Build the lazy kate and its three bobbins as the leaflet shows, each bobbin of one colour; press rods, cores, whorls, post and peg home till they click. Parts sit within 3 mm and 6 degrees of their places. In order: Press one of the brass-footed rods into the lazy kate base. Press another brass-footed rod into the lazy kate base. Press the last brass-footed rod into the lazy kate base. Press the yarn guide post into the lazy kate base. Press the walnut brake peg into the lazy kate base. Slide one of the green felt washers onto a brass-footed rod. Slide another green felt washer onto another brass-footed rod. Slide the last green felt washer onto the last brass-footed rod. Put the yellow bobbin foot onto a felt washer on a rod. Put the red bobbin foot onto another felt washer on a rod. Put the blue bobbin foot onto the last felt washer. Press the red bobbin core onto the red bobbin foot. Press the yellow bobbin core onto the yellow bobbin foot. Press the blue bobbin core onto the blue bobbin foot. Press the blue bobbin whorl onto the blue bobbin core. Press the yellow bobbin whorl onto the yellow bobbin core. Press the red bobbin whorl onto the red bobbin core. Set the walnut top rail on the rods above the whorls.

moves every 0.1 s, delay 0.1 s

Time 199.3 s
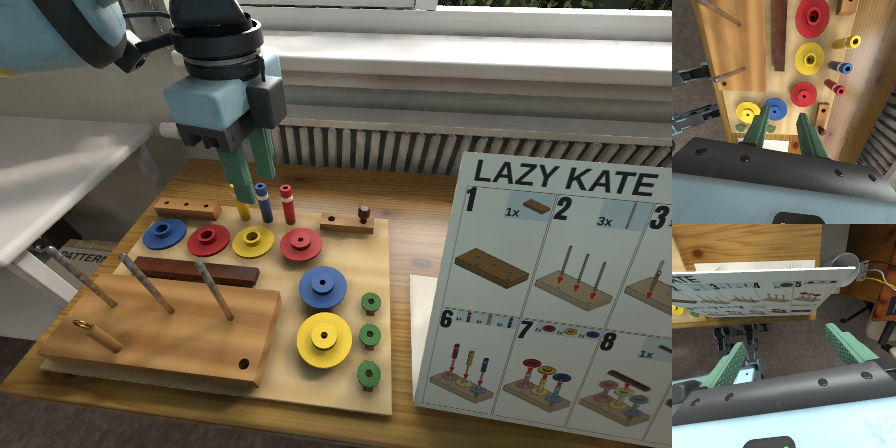C547 R600519276500600499600500506110e636502220 L477555319501600501529499596038e409514284 E497546

L539527529501504500500
L537528528500504500500
L536530528500504500500
L536532527501504499500
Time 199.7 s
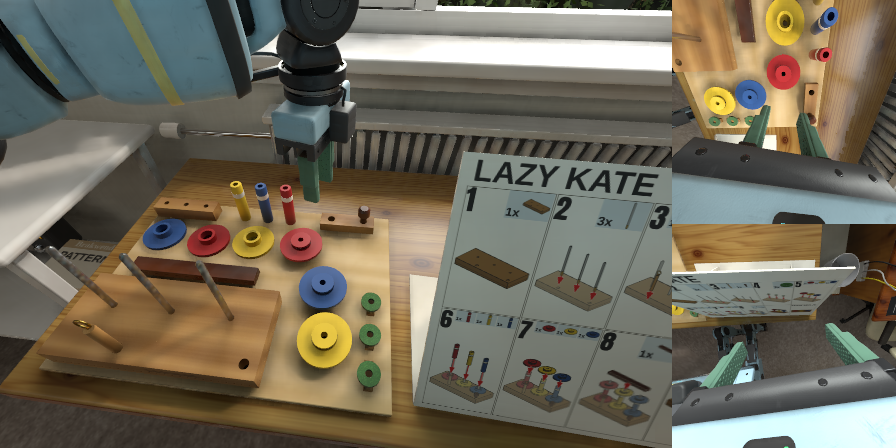C547 R600519276501600499600500506110e636502220 L494566332501600500535500594038e429520290 E497546

L532531524501505499500e545516501
L527530521501505500500
L519524515
L510516508501502500500
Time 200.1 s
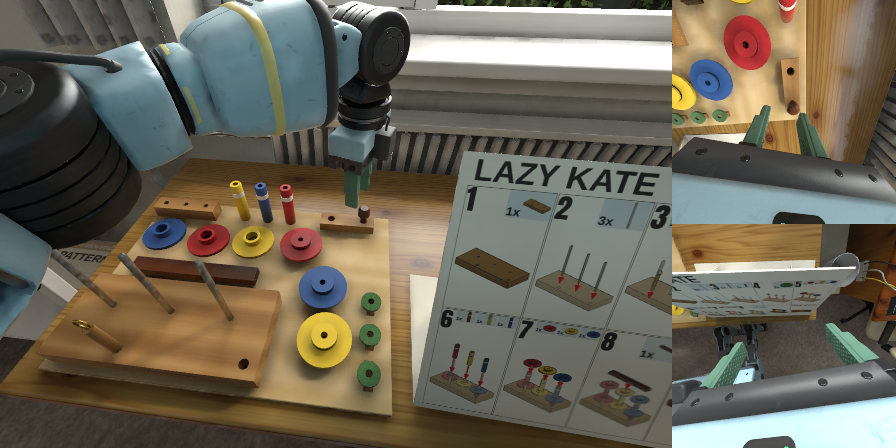C547 R600519276500600499600500506110e636502220 L508579342501600500542500591038e450528291 E497546

L503508504
L500503502
hold
hold
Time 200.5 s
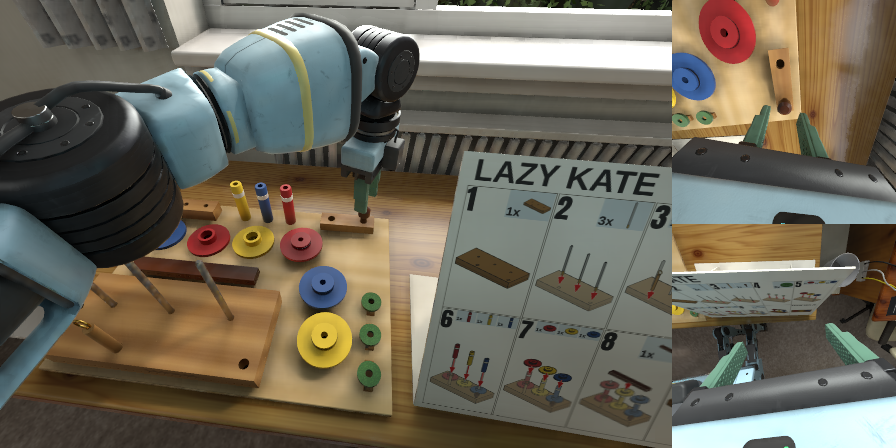C547 R600519276500600499600500506110e636502220 L511583345501600501543499590038e455531291 E497546

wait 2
L500509501
L499516501
L499519500500501500500
L500516500
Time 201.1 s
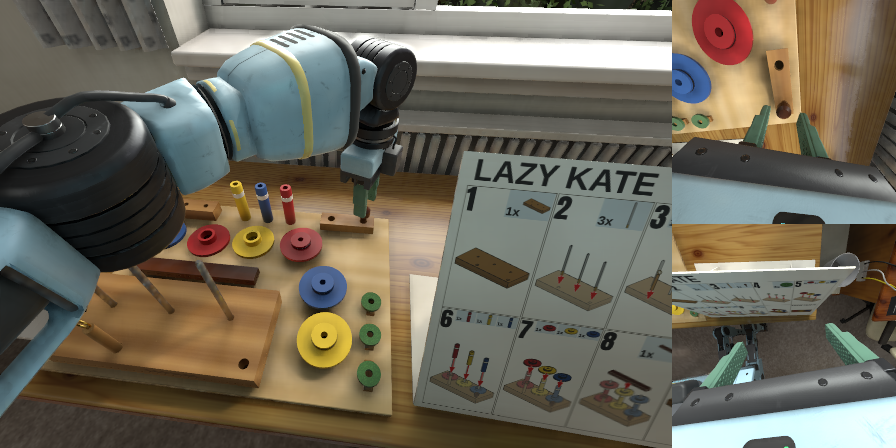C547 R600519276500600499600500506110e636502220 L511587345501600501543499590038e454533291 E497546

L500510500
hold
hold
L500500500500500500471
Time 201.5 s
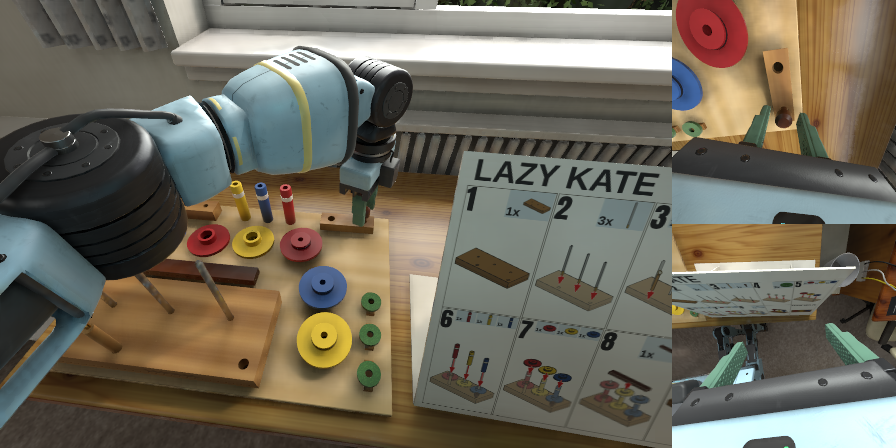C547 R600519276500600499600500506110e636502220 L510591345501600501544499590038e454536291 E497546

hold
hold
hold
L500499500
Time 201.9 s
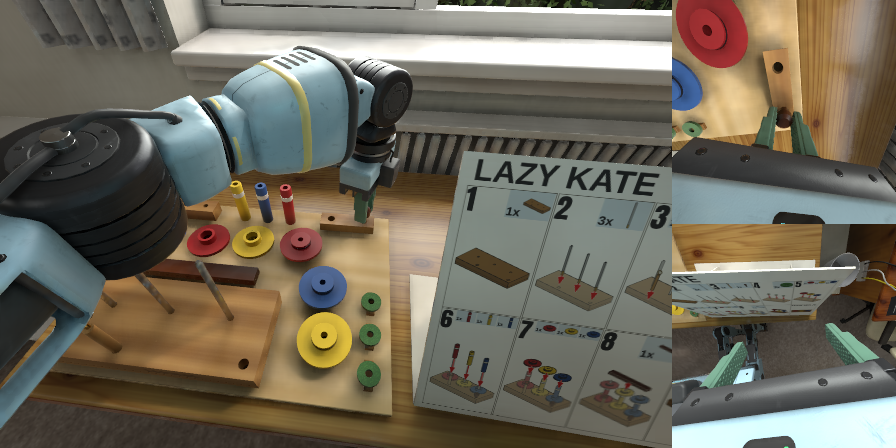C547 R600519276500600499600500506110e636502220 L510591345501600501544499590021e454536291 E497546

L500495500
L500491500
L500486500
L499483498
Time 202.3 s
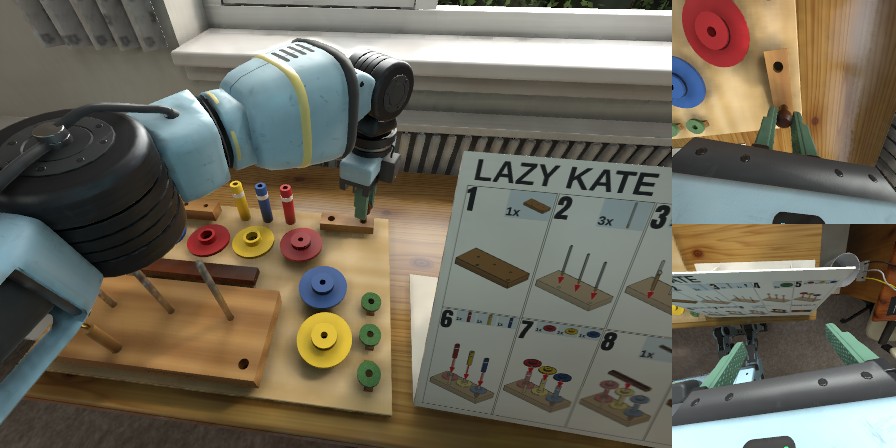C547 R600519276500600499600500506110e636502220 L510588345501600501544499590021e454535291 E497546

L492481487500503500500
L484482475500505500500e460482504
L477485466500506500500
L474489460500506500500
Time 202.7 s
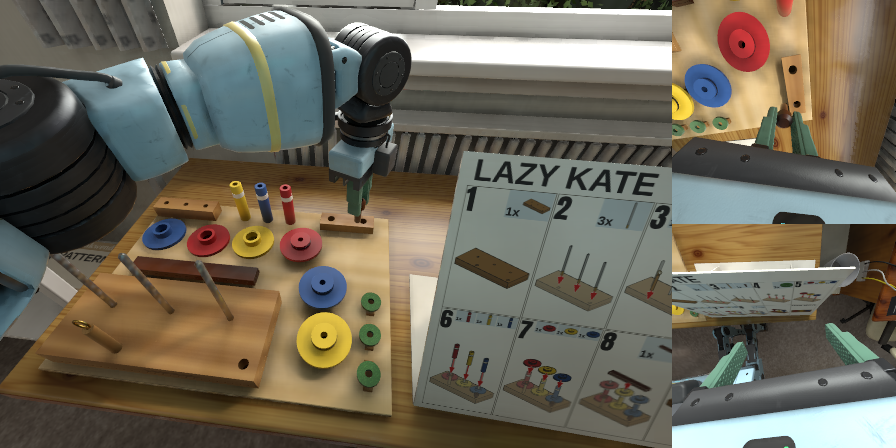C547 R600519276500600499600500506110e636502220 L506581338501600502549498587021e445529292 E497546

L472492457500506500500
L471494455499506500500
L471496454499506500500e456493492
L470497453499506500500e461494490
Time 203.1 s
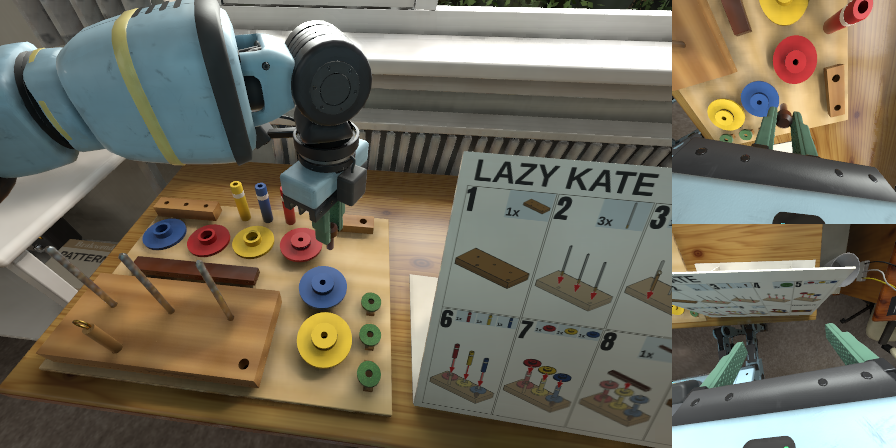C547 R600519276500600499600500506110e636502220 L494577318501600502556497582021e423525291 E497546

L471498453499506501500e463496489
L471499453499506501500e465498488
L471501454499506500500e466498486
L470503454499507500500e467500485
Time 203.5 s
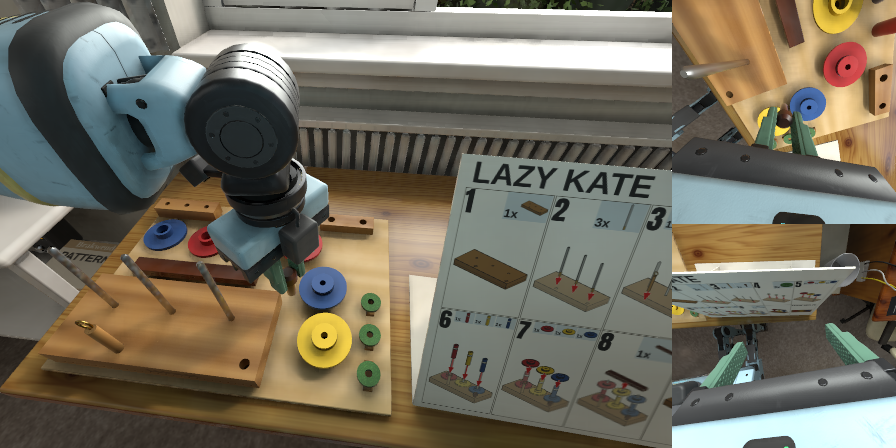C547 R600520276500600499600500506110e636502220 L482577298501600502564497577021e407524286 E497546

L473506459499507501500e472503487
L479508466499506500500e479504489
L487510478499504500500e487504493
L494508490
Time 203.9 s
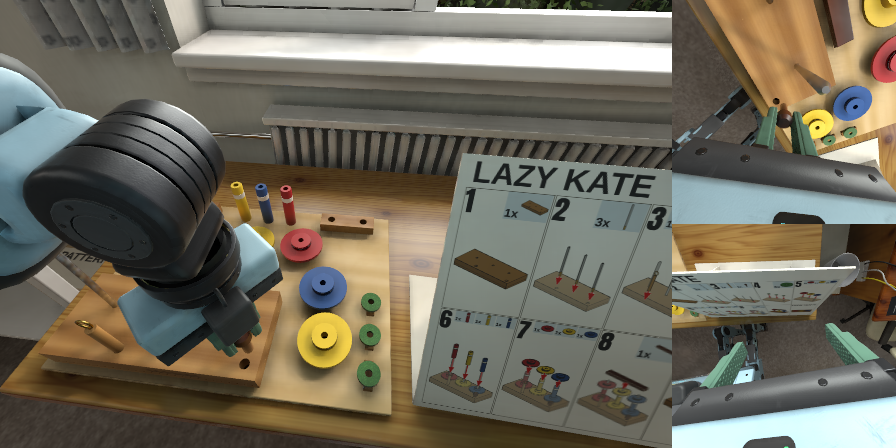C547 R600520276500600499600500506110e636502220 L471580282501600502571498570021e394524280 E497546

L498505498
L500502500500501500500
hold
hold
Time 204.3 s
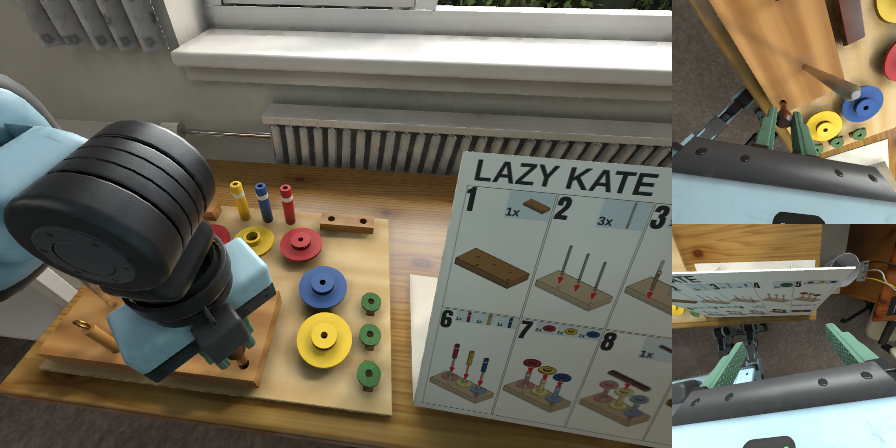C547 R600519276500600499600500506110e636502220 L471581280501600502572498569021e393525279 E497546

hold
L499503500
L499506499499500500500
L499507499
L500507500
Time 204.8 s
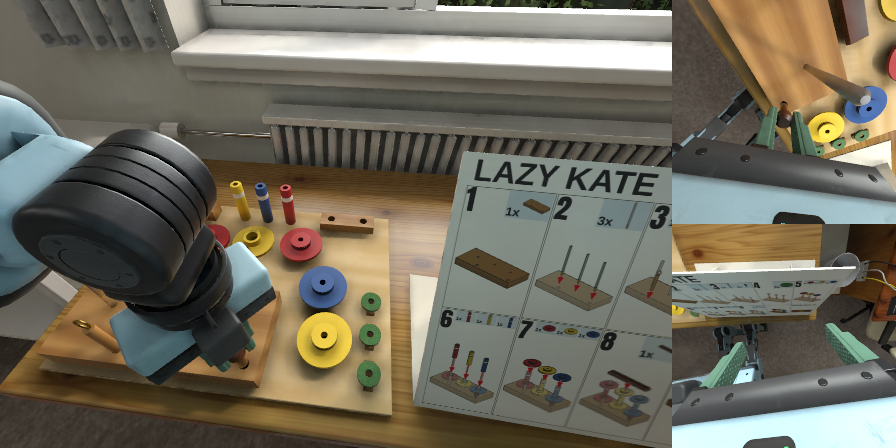C547 R600519276500600499600500506110e636502220 L470583280501600501572499569021e393525279 E497546

L500509500
L500510500
L500511500
L500512500
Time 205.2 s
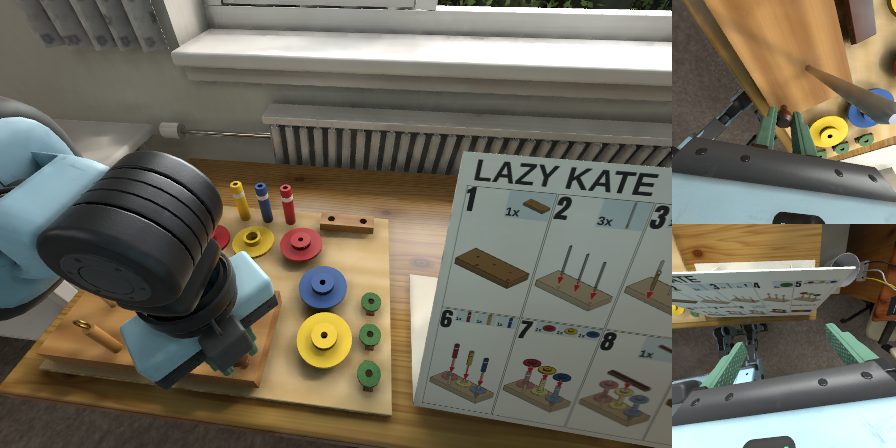C547 R600519276500600499600500506110e636502220 L470587280501600501572499569021e392528279 E497546

L500510500
L500510500
hold
hold
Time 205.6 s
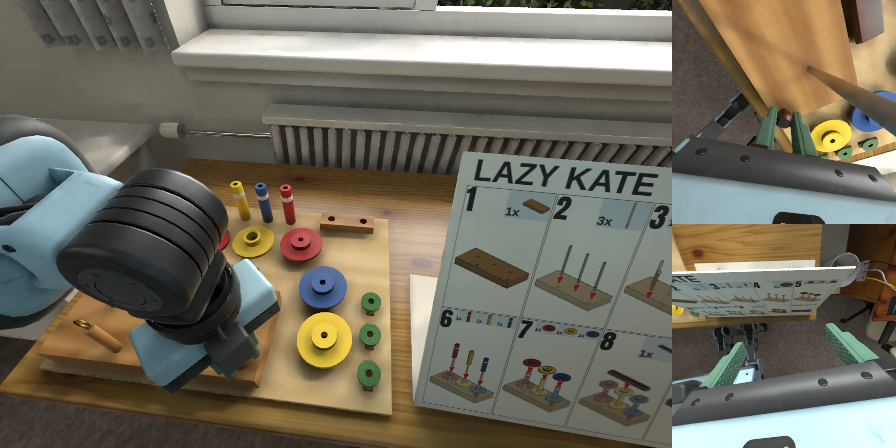C547 R600519276500600499600500506110e636502220 L470589280501600501572499569021e393530280 E497546

L500502500
L500500500
L500499500
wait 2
L500499500500500500520
hold
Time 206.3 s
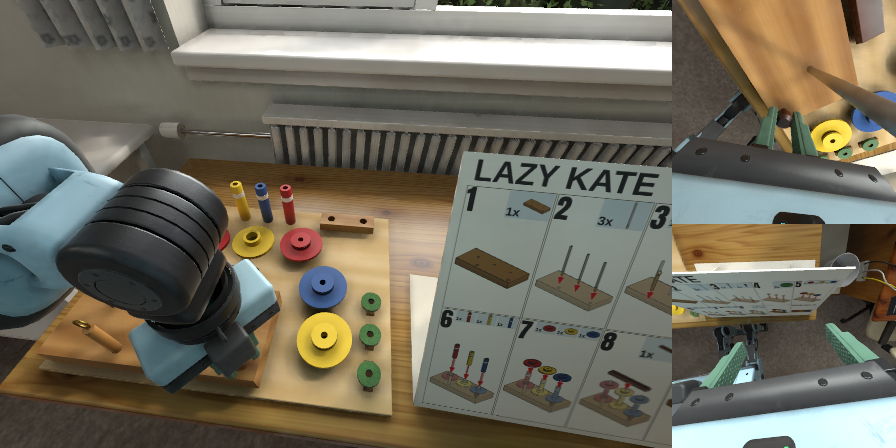C547 R600519276500600499600500506110e636502220 L470589280501600501572499569021e393530280 E497546

hold
hold
L501496500500500499500
L503488500499501498500
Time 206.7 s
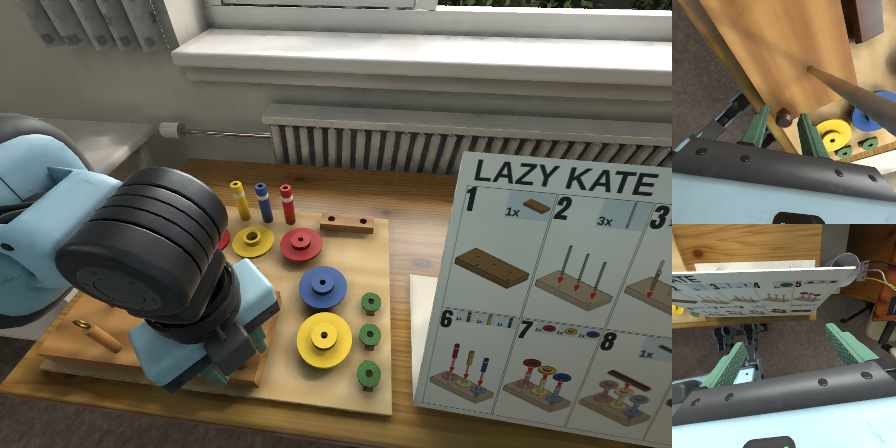C547 R600519276500600499600500506110e636502220 L470589280501600501572499569041e393530280 E497546

L514483499495503496500
L532483498492504493500
L545489497490506491500e530503516
L550497497489506491500e534507517
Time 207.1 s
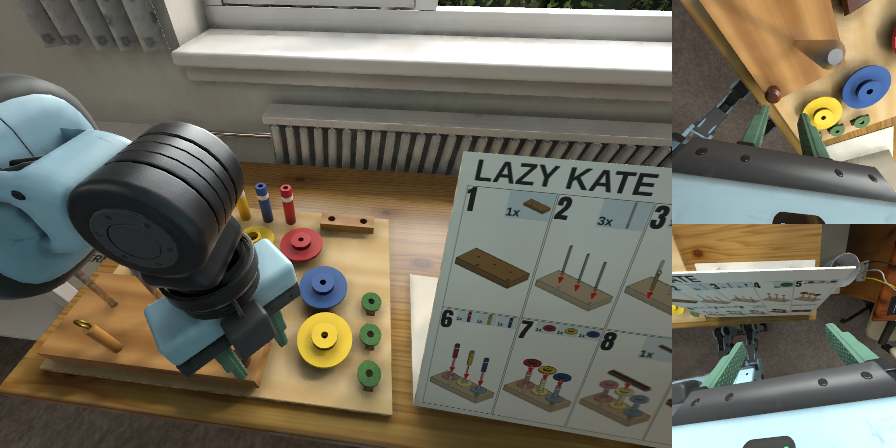C547 R600519276500600499600500506110e636502220 L480582280509599492575498566041e396528282 E497546

L551505496489506491500
L550511496489506491500
L543516497489505493500
L533517498491504494500
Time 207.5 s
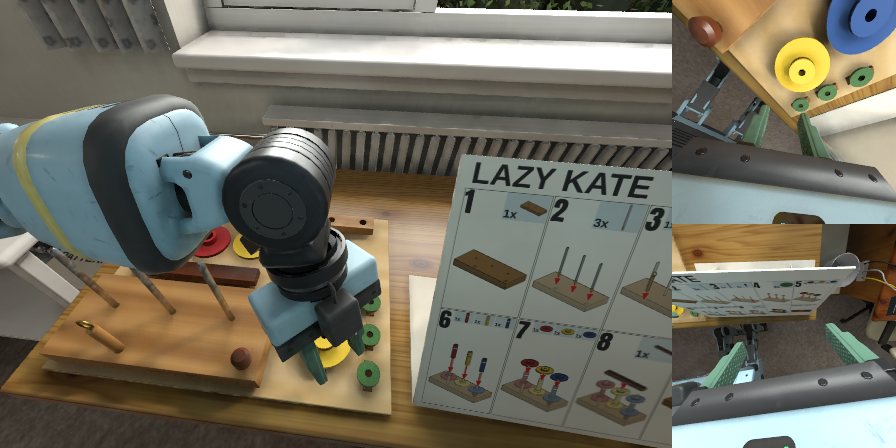C547 R600520276500600499600500506110e636502220 L502586279520595474581499559041e412535289 E497546

L521515498494503495500
L509510499497501497500
L503505500
L500502501500500499500
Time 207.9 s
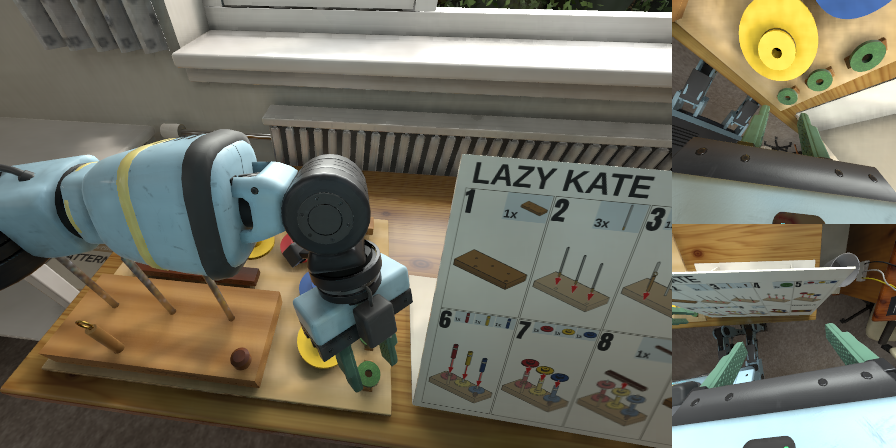C547 R600520276500600499600500506110e636502220 L509591278524591466583499556041e419544291 E497546

hold
hold
hold
hold
L500507500
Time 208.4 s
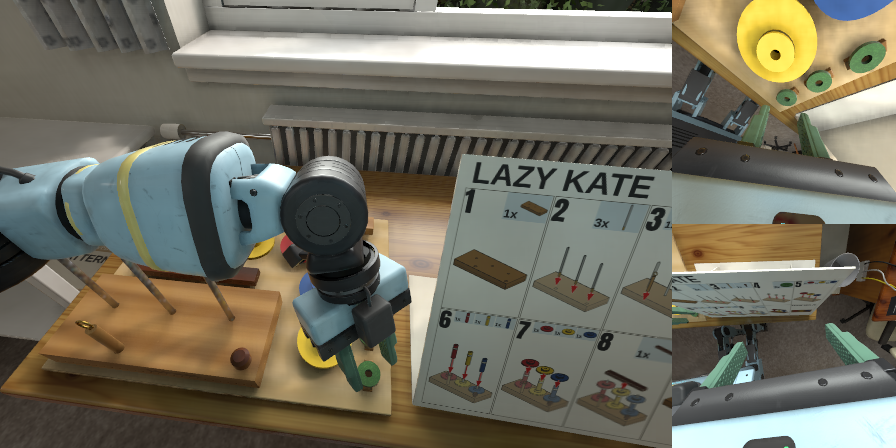C547 R600520276500600499600500506110e636502220 L509591278525591466583498556041e419544291 E497546

L500514500
L500516500
L500513500
L500507500
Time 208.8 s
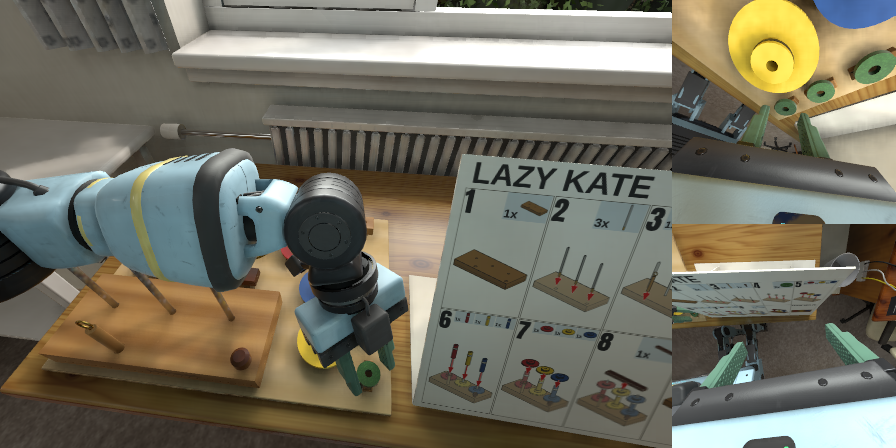C547 R600520276500600499600500506110e636502220 L509597278525591466583498556041e419547291 E497546

hold
L499503499499500501500
hold
Le500496501
Le501484502
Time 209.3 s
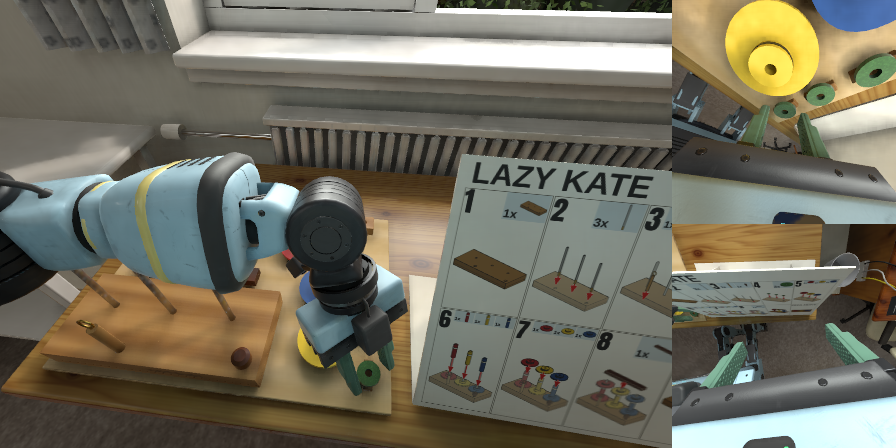C547 R600520276500600499600500506110e636502220 L510597279525591466583498556041e419548291 E497546

Le501473501
Le503467500
Le504467499
Le505468498
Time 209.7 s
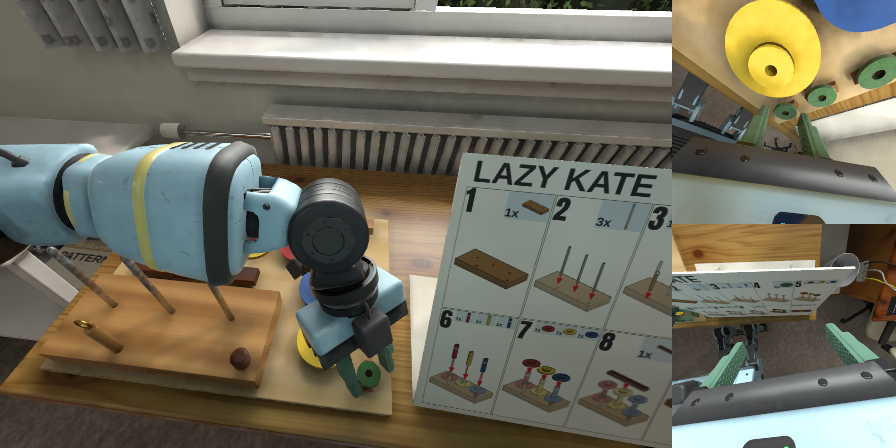C547 R600519276500600499600500506110e636502220 L509597278524591466583499556041e420537292 E497546

Le507469497
Le507475497
hold
hold
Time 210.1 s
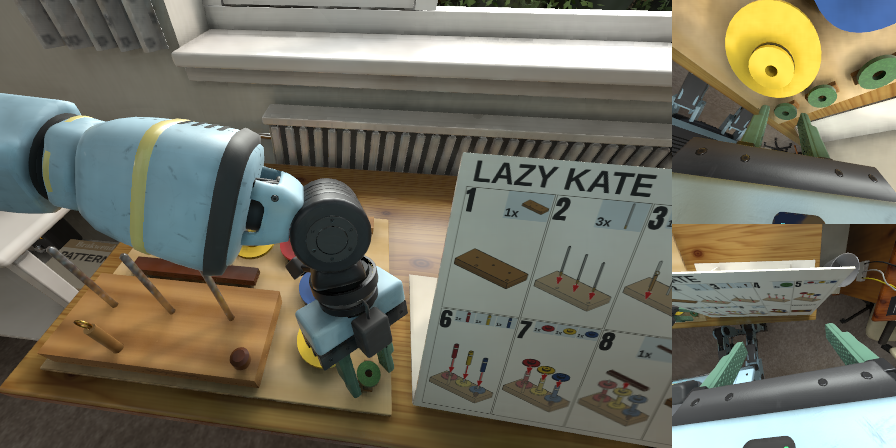C547 R600519276500600499600500506110e636502220 L509597278524591466583499556041e423525291 E497546

L500500500
hold
hold
L500500500500500500484
hold
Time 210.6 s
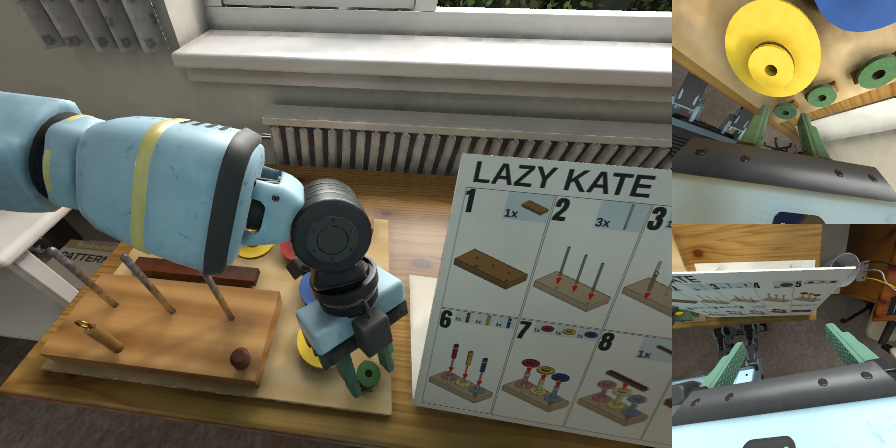C547 R600520276500600499600500506110e636502220 L509597278524591466583499556041e423524290 E497546

hold
hold
L500499500
L500496500
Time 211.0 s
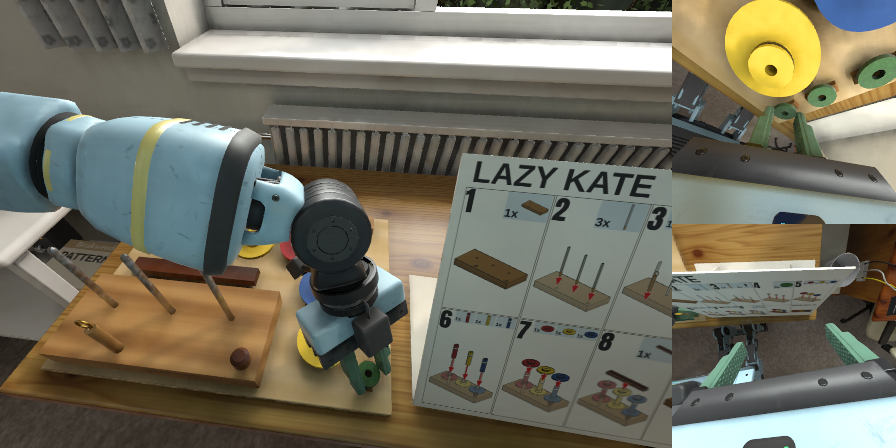C547 R600520276500600499600500506110e636502220 L509597278524591466583499556029e423524290 E497546

L500492500e499492498
L500489500
L497484500500501500500
L488475504500504500500
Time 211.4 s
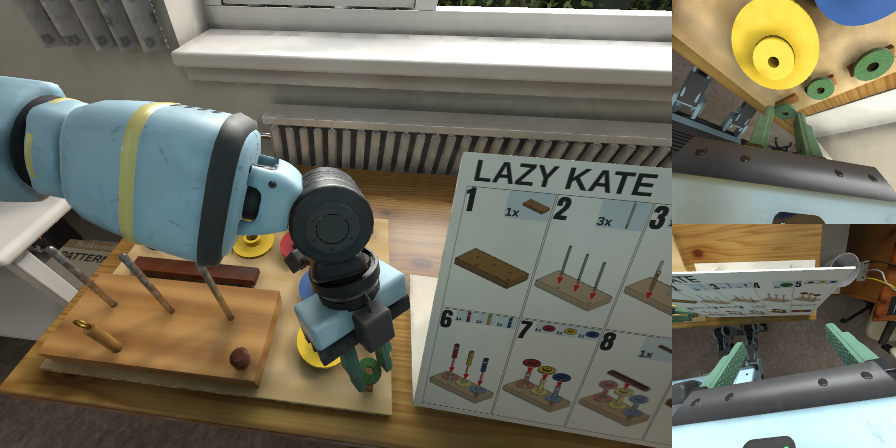C547 R600519276500600499600500506110e636502220 L509592278524591466583499556029e422520289 E497546

L478468508500507500500
L470465511500507500500
L465465512499507500500e471488488
L463467512499507500500e471490487
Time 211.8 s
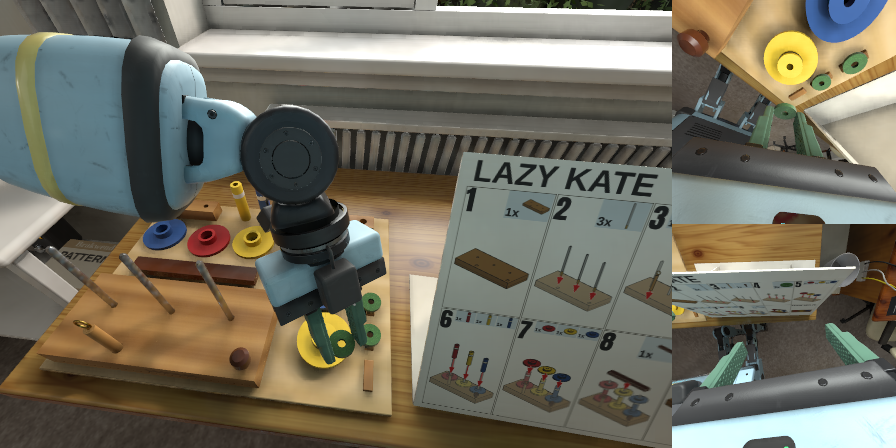C547 R600519276500600499600500506110e636502220 L499579282521591464588498548029e414517286 E497546

L462468513500508500500e472491486
L461470513500508501500e475492486
L460470514500507501500e477493486
L459472514499508501500e478494486
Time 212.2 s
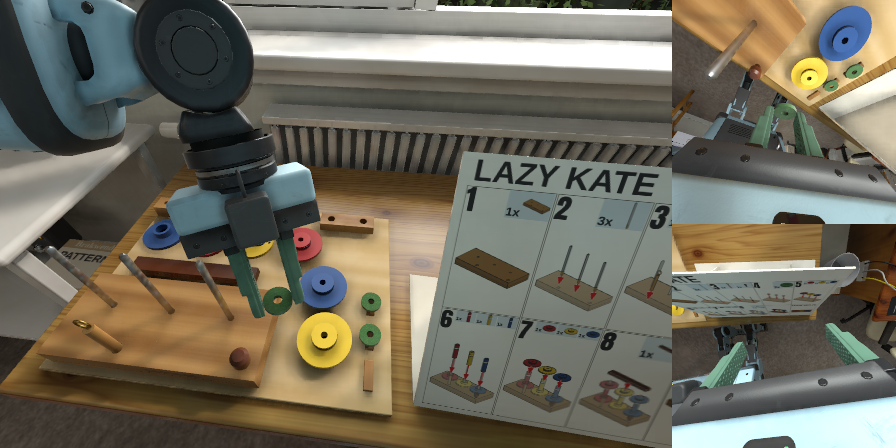C547 R600519276500600499600500506110e636502220 L482565287517591462592498538029e402513280 E497546

L459476514499508501500
L464484512500508501500
L473491510500507500500
L486500506500505500500
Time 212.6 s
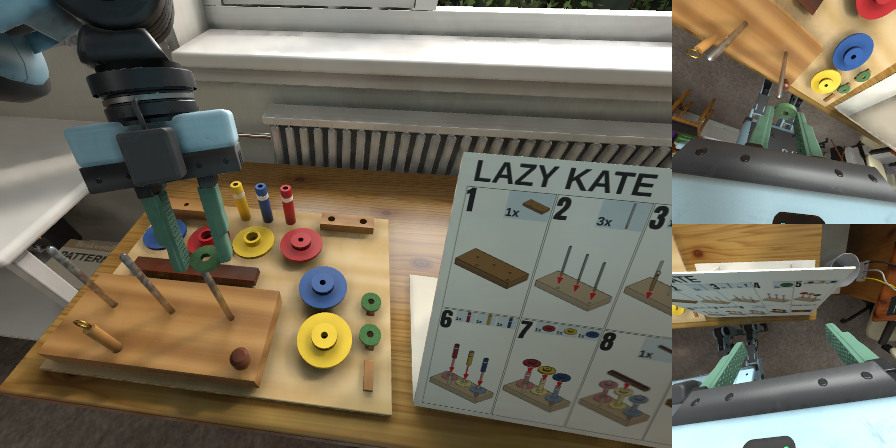C547 R600519276500600499600500506110e636502220 L465556292512591460596499527029e393512275 E497546

L495504502
L500504500
hold
hold
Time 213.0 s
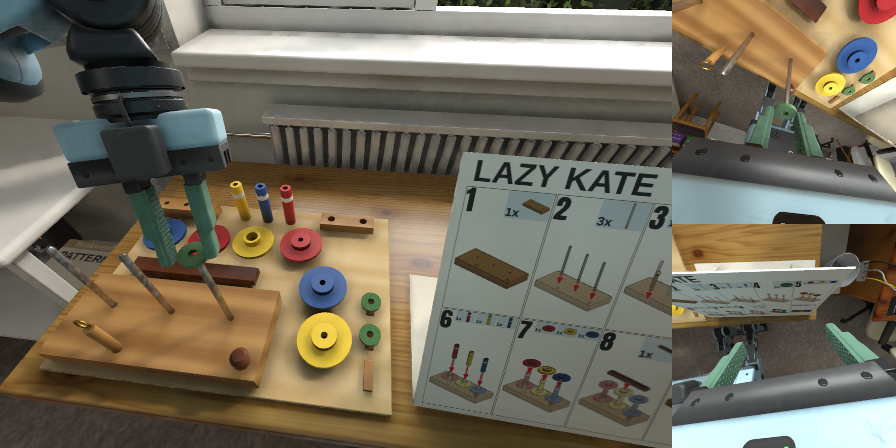C547 R600519276500600499600500506110e636502220 L463557293511591460597499524029e392513274 E497546

hold
L500500500
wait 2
L500501500499500500500
L500502500498499500500
L500504500498499500500
L500506500498500500500
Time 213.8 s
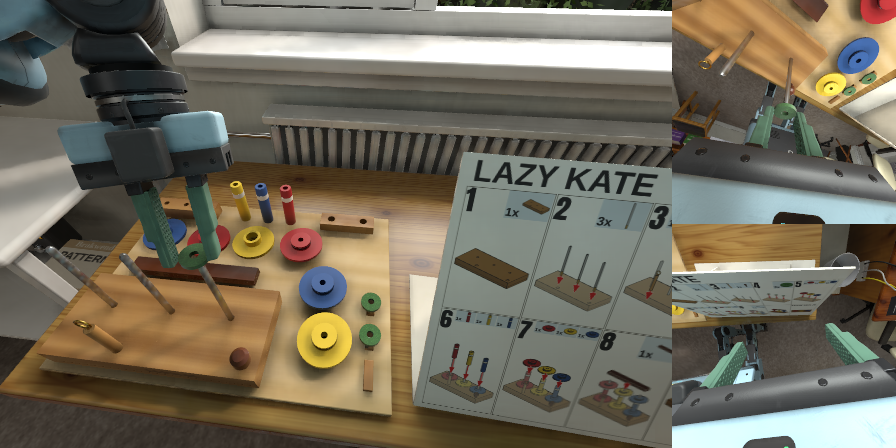C547 R600519276500600499600500506110e636502220 L463557293511590458597499525029e392513274 E497546

L500507500
L500508500
L500513500
L500521500
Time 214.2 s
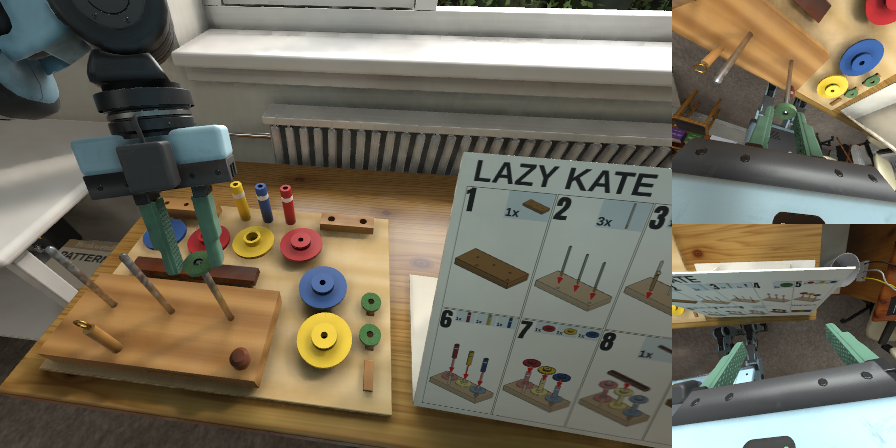C547 R600519276500600499600500506110e636502220 L463561293511590457597499525029e392515275 E497546

L500530500e497511502
L500536500e498513503
L500539500e499515504
L500539500500499500500
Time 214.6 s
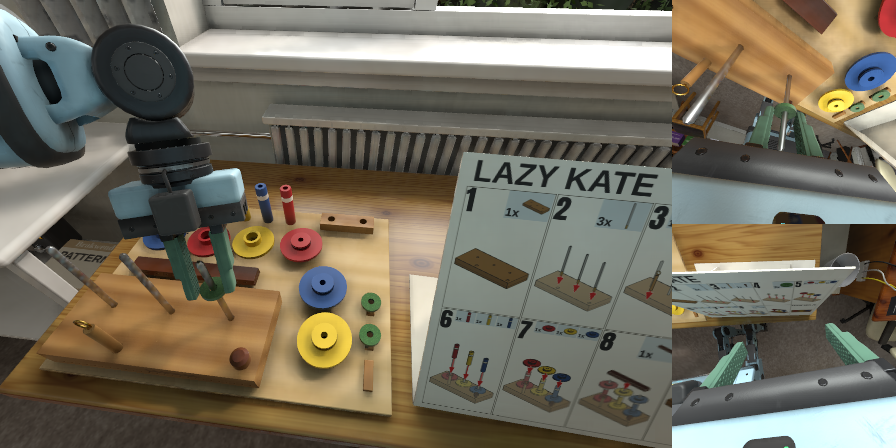C547 R600519276500600499600500506110e636502220 L463575293511590457597500524029e391520276 E497546

L500535500
L500529500
L500520500
L500511500
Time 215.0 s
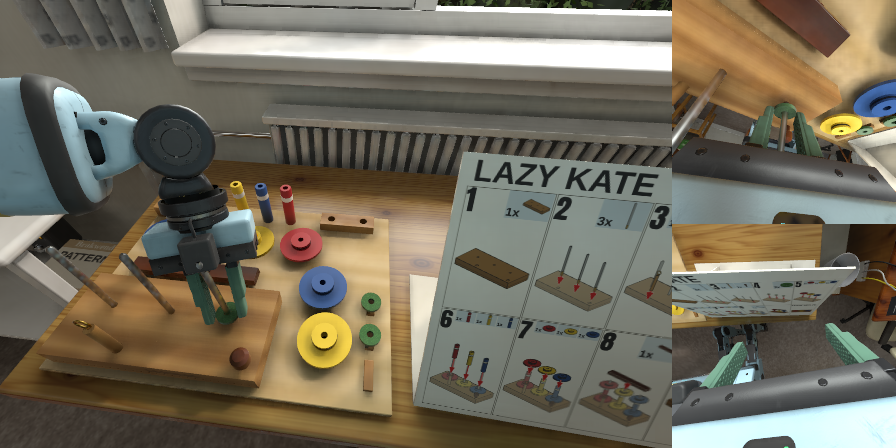C547 R600519276500600499600500506110e636502220 L463589293512589457597500525029e391527278 E497546

L500505500
hold
hold
L500500500500500500514
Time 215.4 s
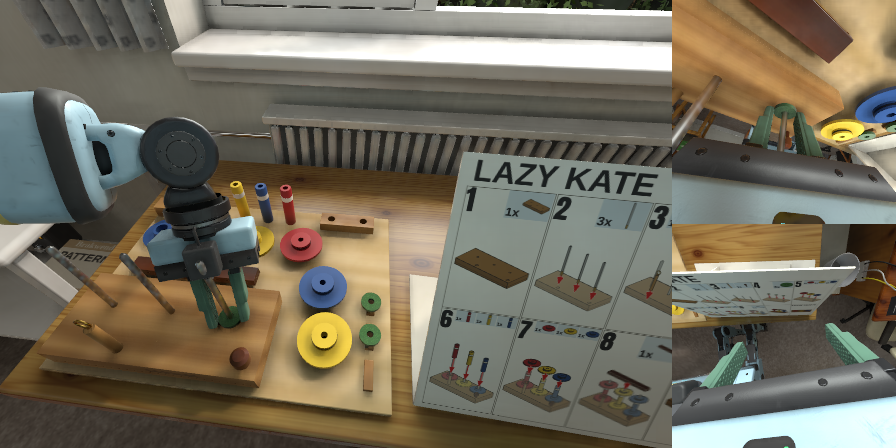C547 R600519276500600499600500506110e636502220 L463591294512589457597499525029e391529279 E497546

L500500500500500500511
hold
hold
L500496501500501500500
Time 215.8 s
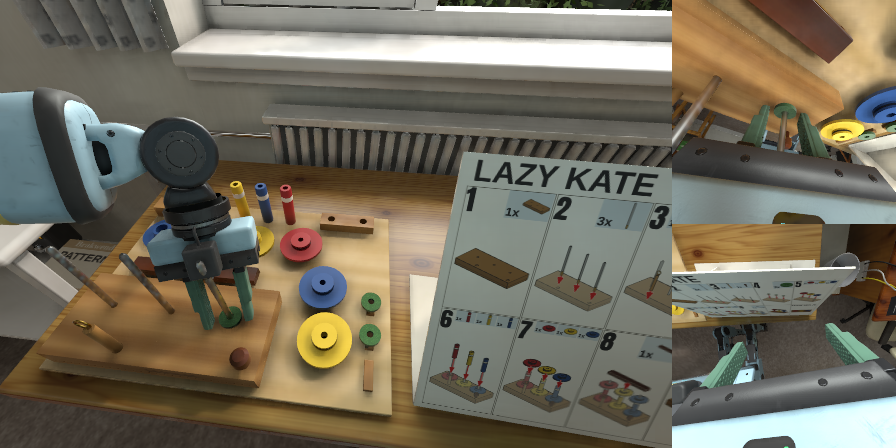C547 R600519276500600499600500506110e636502220 L463591293512589457597499525040e391529279 E497546

L499488505500502500500
L503477511500504500500
L509467517501509500500e520483508
L519467518501513500500e531482513
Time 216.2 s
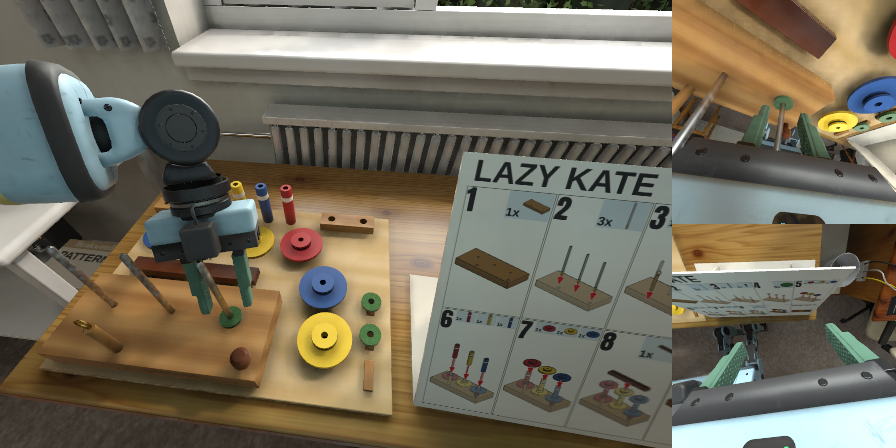C547 R600519276500600499600500506110e636502220 L464583297510590457598499520040e393527279 E497546

L529476516501516500500e542486517
L538487512501517500500
L544497507501517500500
L547506504501517500500
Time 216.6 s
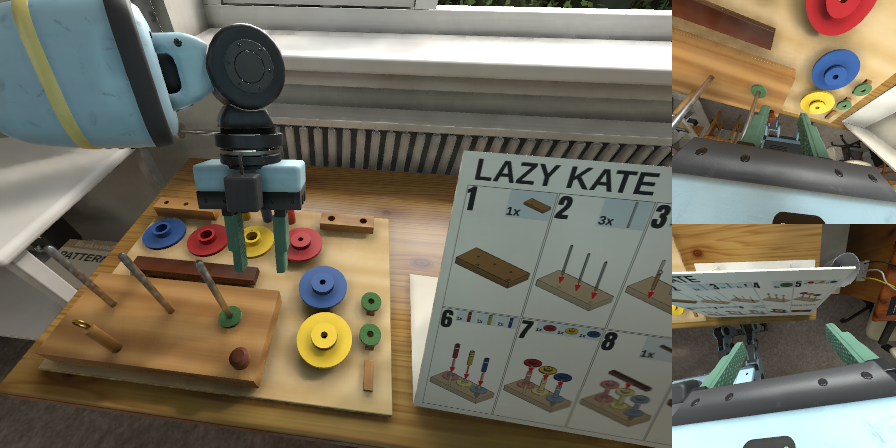C547 R600519276500600499600500506110e636502220 L477574303499590457600499496040e409521286 E497546

L548512501501515500500
L547517499501512500500e551508507
L546521498501508500500e549511504
L541523498501504500500e540514501
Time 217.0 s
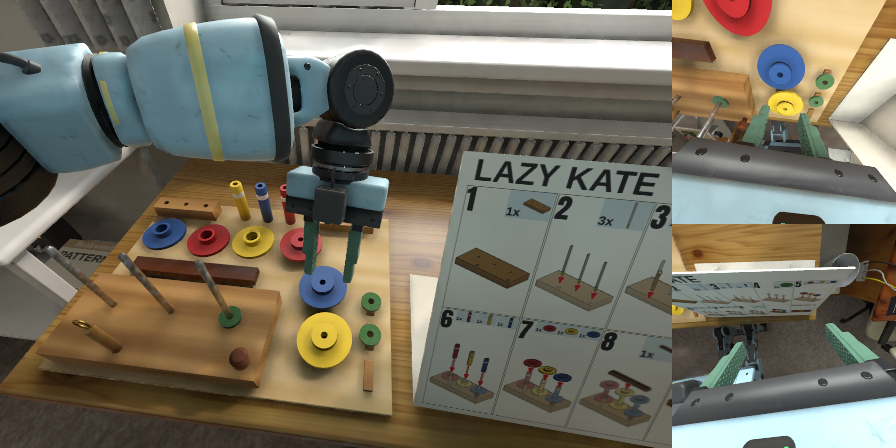C547 R600519276501600499600500506110e636502220 L498580304490591459597500475040e432524291 E497546

L532524498e531515500
L521520498e521513500
L510512499e510507500
L503506500e502503500
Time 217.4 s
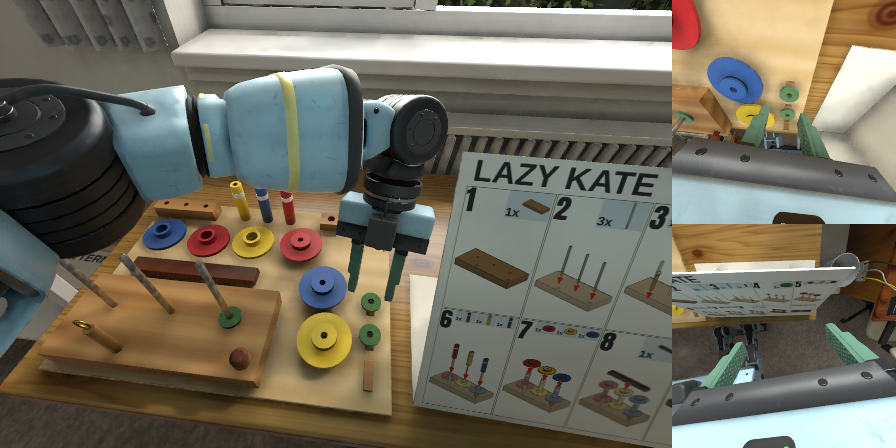C547 R600519276500600499600500506110e636502220 L511589303489591460596500473040e447530292 E497546

L500502500
hold
L500500500
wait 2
L500507500
